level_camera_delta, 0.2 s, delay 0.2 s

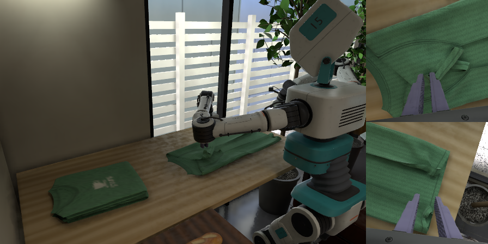R 526 558 1450, -27 93 25, 66 0 75, 33. L 112 581 1182, -1 100 3, 88 0 47, 13. Base. Camera 658, 0 36 93, 100 0 0

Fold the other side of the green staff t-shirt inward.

R525518473502491503500 L499521503497500498503 B500500500
